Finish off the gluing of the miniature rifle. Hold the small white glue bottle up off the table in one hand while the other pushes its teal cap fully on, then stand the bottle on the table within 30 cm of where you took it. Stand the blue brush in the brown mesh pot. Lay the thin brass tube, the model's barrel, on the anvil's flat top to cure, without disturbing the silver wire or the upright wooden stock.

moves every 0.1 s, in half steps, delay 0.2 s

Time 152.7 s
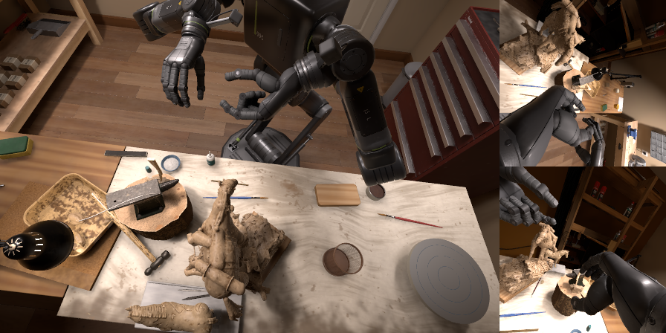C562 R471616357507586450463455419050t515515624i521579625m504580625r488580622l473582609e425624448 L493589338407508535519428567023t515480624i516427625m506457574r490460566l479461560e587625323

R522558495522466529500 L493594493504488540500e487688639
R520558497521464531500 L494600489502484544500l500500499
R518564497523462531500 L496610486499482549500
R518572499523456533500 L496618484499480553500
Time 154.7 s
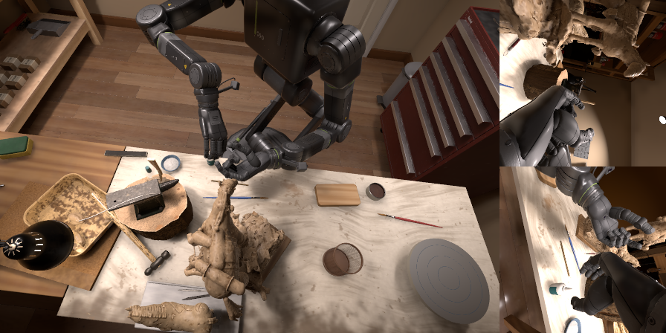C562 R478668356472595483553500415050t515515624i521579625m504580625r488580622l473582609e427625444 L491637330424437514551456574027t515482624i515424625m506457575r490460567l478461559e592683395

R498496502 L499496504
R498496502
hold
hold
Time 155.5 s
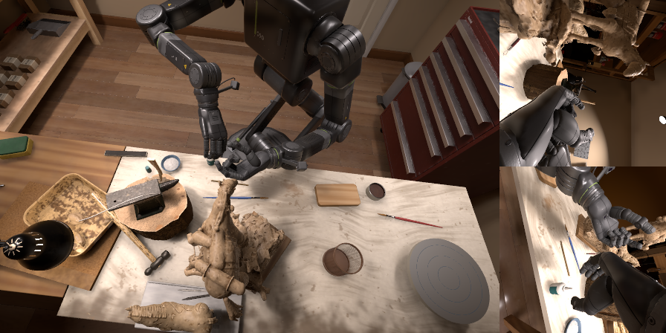C562 R478669357472595483553500415049t515515624i521579625m504580625r488579622l473581609e427626445 L491637331424437514551456574027t515482624i515424625m506457575r490460567l478461559e592683395

R495566509t500498500i500499500
R497558507
R501540504i500501500
R500524502
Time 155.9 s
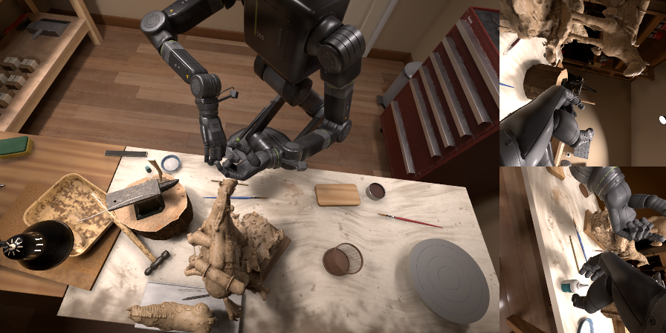C562 R477681358473595483553500415043t515519624i521577625m504578625r488578622l472580609e428632447 L491637331424437514551456574027t515482624i515424625m506457575r490460567l478461559e592683395

hold
hold
R498498502
hold
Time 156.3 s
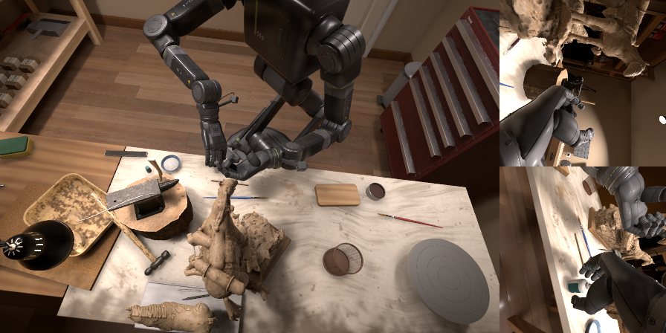C562 R477685358472595483553500415046t515517624i521577625m504578625r488578622l472580609e429636448 L491637331424437514551456574027t515482624i515424625m506457575r490460567l478461559e592683395

hold
R498500498
R495502495
R495502493
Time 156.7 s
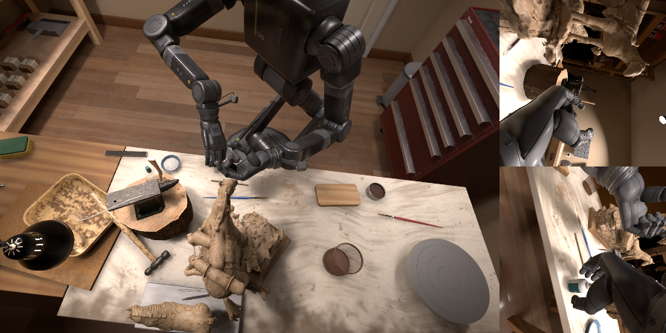C562 R477685358472595483553500415046t515517624i521577625m504578625r488578622l472580609e429636448 L491637331424437514551456574027t515482624i515424625m506457575r490460567l478461559e592683395

R495502495
R495500497
hold
hold
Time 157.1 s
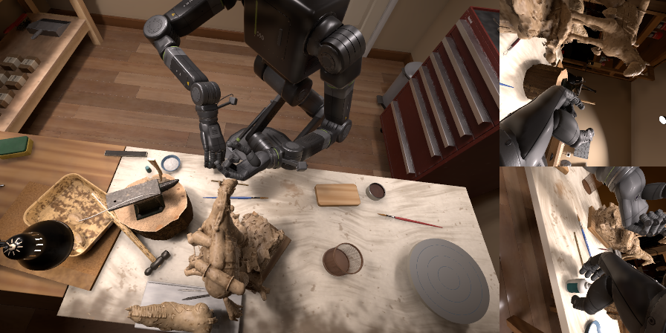C562 R476686357472595483553500415046t515517624i521577625m504578625r488578622l472580609e429636448 L491637331424437514551456574027t515482624i515424625m506457575r490460567l478461559e592683395

hold
Rt500504500i500495500m500495500r500495500l500495500
hold
Rt500504500i500495500m500495500r500495500l500495500
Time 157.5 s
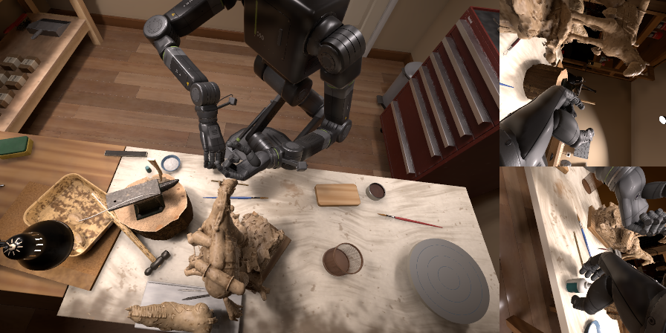C562 R476686357472595483553500415046t515517624i521577625m504577625r488578622l472580609e429636448 L491637331424437514551456574027t515482624i515424625m506457575r490460567l478461559e592683395

Rt500503500i500495500m500495500r500495500l500495500
Rt500503500i500495500m500495500r500495500l500495500
Rt500503500i500495500m500495500r500495500l500495500
Rt500503500i500495500m500495500r500495500l500495500
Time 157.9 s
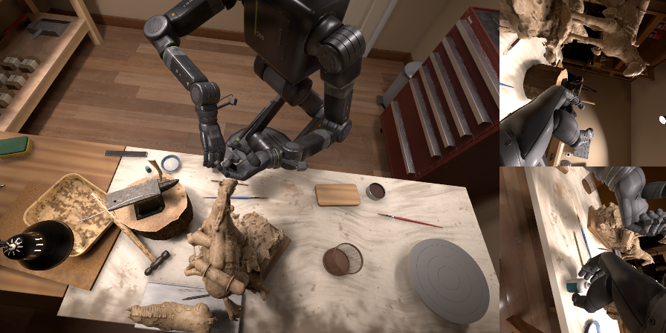C562 R476686357472595483553500415034t515521624i521570625m504570625r488571622l472573609e429636448 L491637331424437514551456574027t515482624i515424625m506457575r490460567l478461559e592683395

Rt500504500i500495500m500495500r500495500l500495500
Ri500495500m500495500r500495500l500495500
Rt500499500i500500499m500495500r500494500l500495500
Rt500502500i500498500m500500499r500495500l500495500
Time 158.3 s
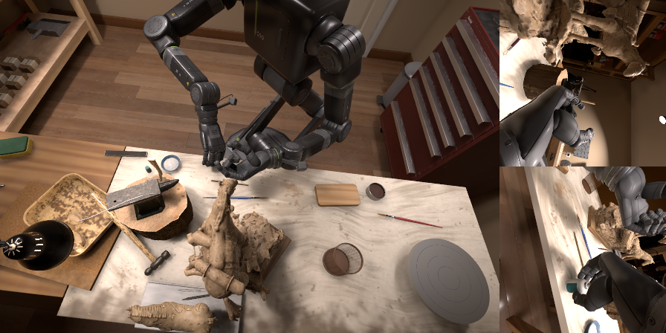C562 R476686357472595483553500415025t515524624i521565626m504564625r488564622l472566609e429636448 L491637331424437514551456574027t515482624i515424625m506457575r490460567l478461559e592683395

Rt500508498i500497499m500500499
Rt501512498i500495499
Rt501510498m500498499
Ri500494498m500497499l500499500
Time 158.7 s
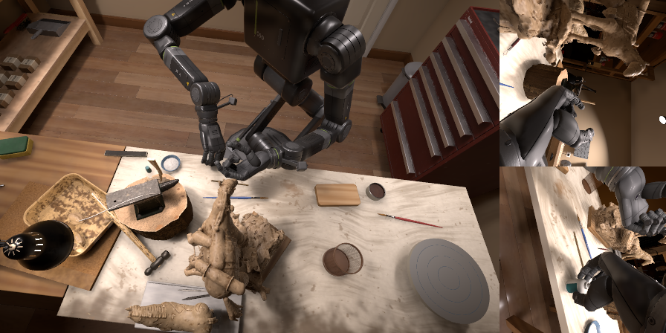C562 R476686357472595483553500415024t515525624i521564625m504564625r488559622l472561609e429636448 L491637331424437514551456574027t515482624i515424625m506457575r490460567l478461559e592683395

Ri499493498m500496499r500499500
hold
Rt501509498
hold
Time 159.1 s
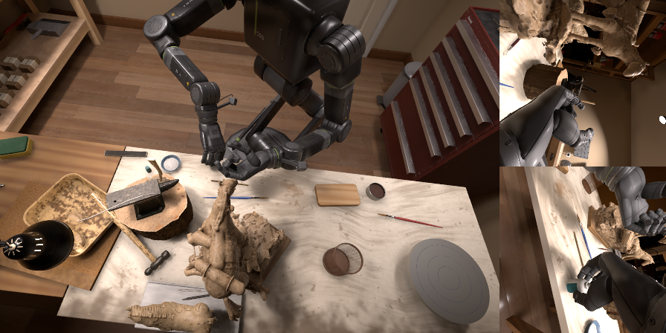C562 R476686357472595483553500415023t515526624i521564625m504563625r488558622l472560609e429636448 L491637331424437514551456574027t515482624i515424625m506457575r490460567l478461559e592683395

Rt501510498 L496498503
R498490502 L490498503
R498480500 L480498505
R496460499499500496500t501511497i500493498 L475498508
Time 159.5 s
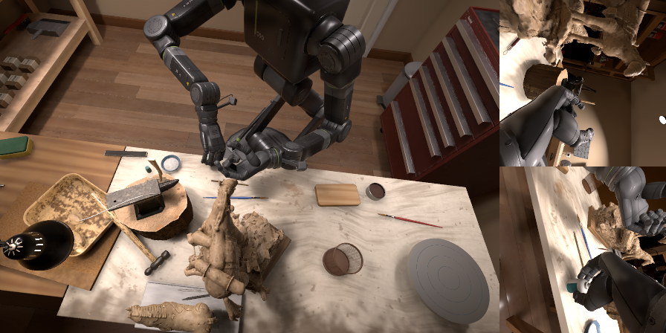C562 R476686357472595483553500415023t515526624i521564625m504563625r488558622l472560609e429636448 L491637331424437514551456574027t515482624i515424625m506457575r490460567l478461559e592683395

R495444493499500492500e490468497 L471498508
R490420485496502486500i500492498e486458498 L471498508
R487406480495502480500 L477498507
R480392473494504475500t501511498 L485500506
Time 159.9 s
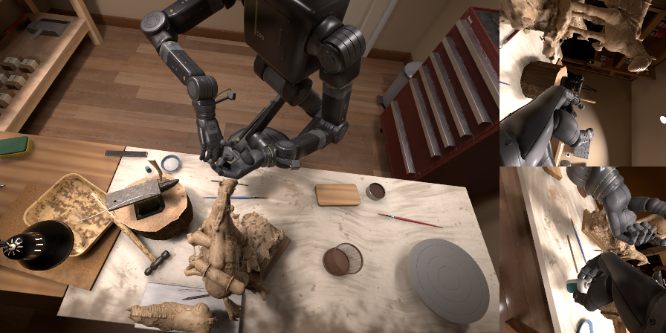C562 R475678356476595482553498416023t515526624i521564625m504563625r488558622l472560609e428632447 L486637332424436514551456574027t515482624i515424625m506457575r490460567l478461559e589683394

R477388465494504469500
R476382459493504465500t501512498
R476382457493504463500
R478384459493504463500
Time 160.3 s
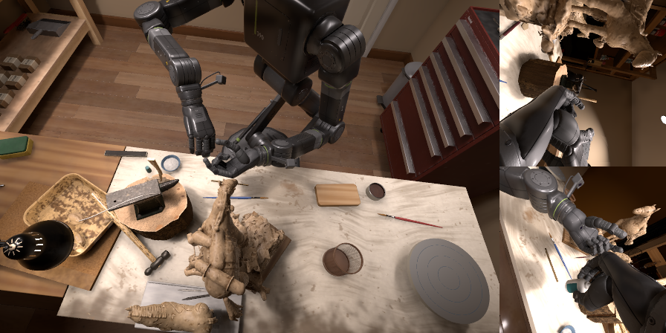C562 R472657350493597479550485414023t515526624i521564625m504563625r488558622l472560609e425624447 L483637333424437514551456574027t515482624i515424625m506457575r490460567l478461559e586684394

R480390460493504463500
R491402463493502467500
R505418465494502473500e512478472
R522444471495502480500
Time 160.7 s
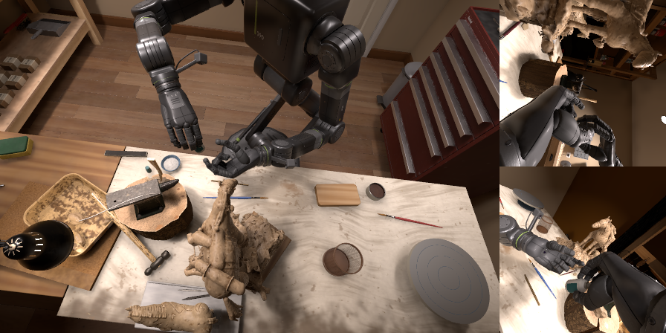C562 R469635341516595475542470414022t515526624i521564625m504563625r488558622l472560609e426619444 L483637332424437514551456574027t515482624i515424625m506457575r490460567l478461559e586684394

R531468477496502486500
R538496484
R541516488
R535528493
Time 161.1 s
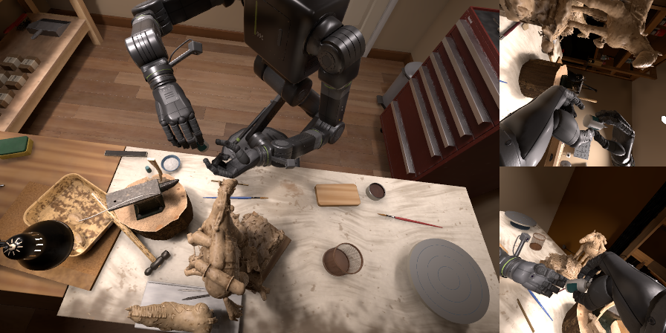C562 R474626335528592472537463415022t515526624i521564625m504563625r488558622l472560609e428616439 L483637332424437514551456574027t515482624i515424625m506457575r490460567l478461559e586684394

R528530496
R518524499
R514518500
R508512501
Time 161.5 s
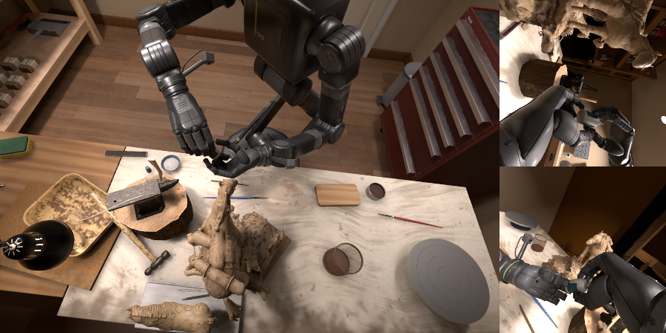C562 R480631333528592472537463415022t515526624i521564625m504563625r488558622l472560609e431619436 L483637332424437514551456574027t515482624i515424625m506457575r490460567l478461559e586684394

R504506501
R503504504500500498500
R503502504
Lm500500501
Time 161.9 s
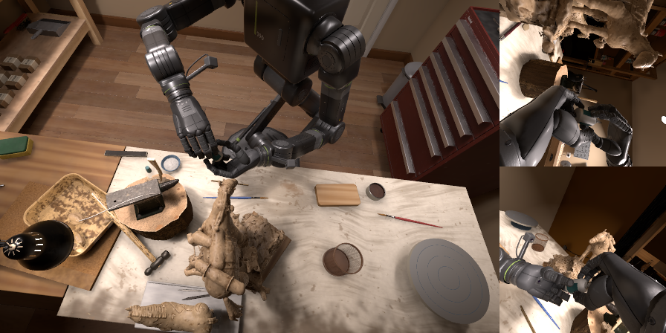C562 R482633333528592472537462415022t515526624i521564625m504564625r488558622l472560609e431620436 L484637332424437514551455574027t515482624i515424625m506457574r490460567l478461559e586684394

hold
hold
Rt503515496i499490497m501495499 Lt500495500i500504500
R502502502t503516496
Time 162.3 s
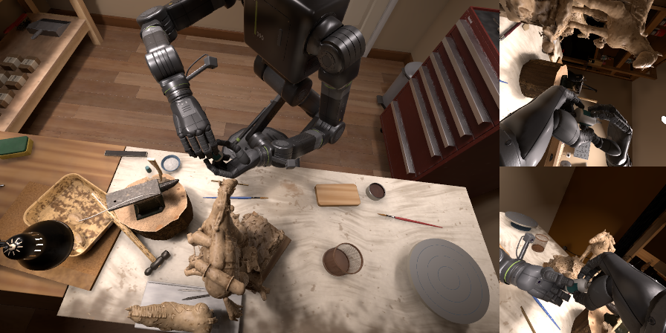C562 R482633333529591471536462415022t514526624i521564625m504564625r488558622l472560609e431621436 L484637332424437514551455574027t515482624i515424625m506457573r490460567l478461559e586684394

Rt503518495i499488496m500493498r500498500l500498500 Li500504500
Lt500497500i500503500
Lt500497500i500503500
Lt500497500i500503500
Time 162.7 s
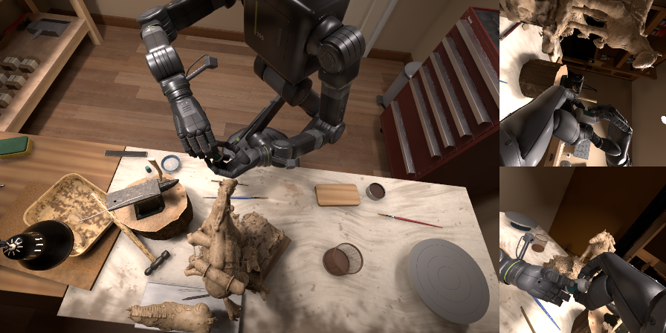C562 R482633333529591471536462415022t515527624i521563625m504563626r488557622l472559609e431621436 L484637332424437514551456574020t515478624i515428625m506457573r490460567l478461559e586684394

Lt500497500i500503500
Lt500497500i500503500
Lt500496500i500503500
Lt499501500i499503500
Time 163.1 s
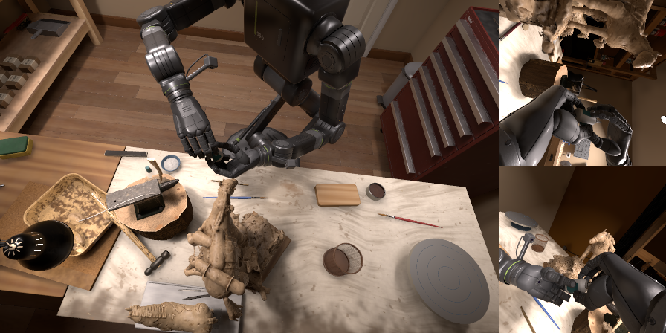C562 R482633333529591471536462415022t515527624i521563625m503563626r488556622l472558609e431621436 L484637332424437514551456574016t515475624i516431625m506457573r490460567l478461559e586684394

Lt499500500i500499500
Lt500493499i500505499m500499500r500500498
Lt501486497i501512497m500500497r500500497l501500497
Lt502483495i502516495r500500497
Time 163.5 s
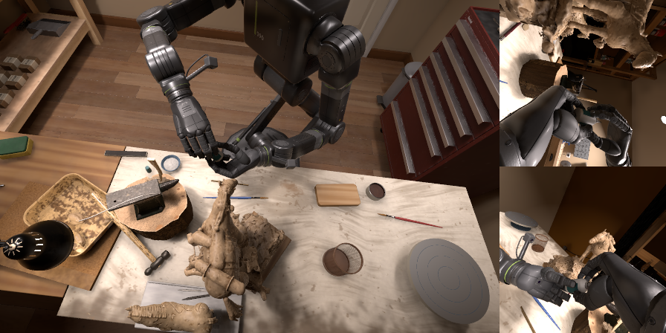C562 R482633333529591472536462415022t515527624i521563625m503563626r488556622l472558609e431621436 L484637332424437514551456574015t515475624i515432625m506457573r490460567l478461559e586684394

Lm500500497r500500497
Lt502483495i503516496m500500497r500500497l501499498
Lm500500497r500500497l501499498
Lm500500497r500500497l500500498
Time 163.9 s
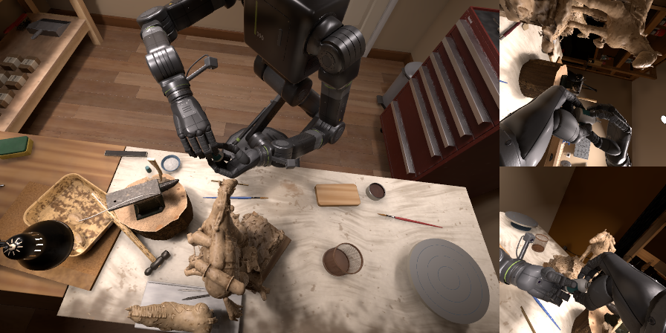C562 R482633333529591472536462415022t515527624i521563625m503563626r488556622l472558609e431621436 L484637332424437514551456574012t515472624i515434625m506456569r490460563l479461556e586684394

Lm500500497r500500497l500500498
hold
Lm500499497r500499497l500499498
hold
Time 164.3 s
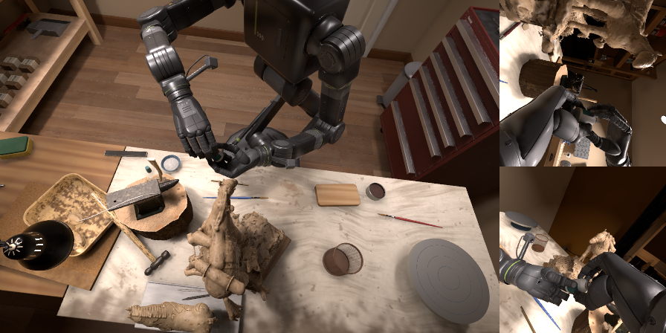C562 R482633333529591471536462415022t515527624i521563625m503563626r488556622l472558609e431621436 L484637332424437514551456574012t515472624i516434625m506456565r491460559l479460553e586684394

hold
R501502504t501509498i500494499m501496499 Lr499499499l500499499
Rt501500500i500499500m500499500
Rt500499500i500501500m500501500r500501500l500501500
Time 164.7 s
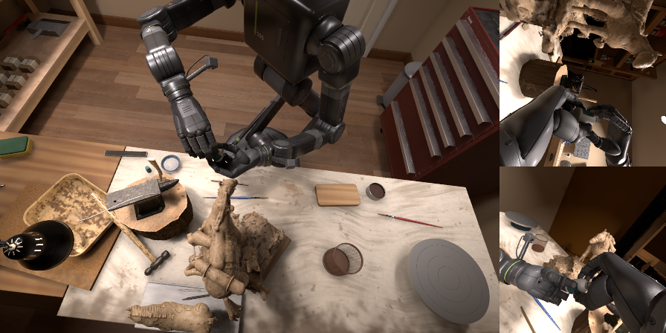C562 R482633333529591471536462415022t515527624i521563625m503563626r488556622l472558609e431621436 L484637332424437514551456574012t515472624i516434625m506455563r491459557l479459552e586684394

Rt500499500i500502500m500502500r500502500l500502500 Lr500498499
Rt500498500i500502500m500502500r500503500l500503500
Rt500497500i500502500m500502500r500504500l500504500
Rt501493500i500508499m500510499r500513500l499512500
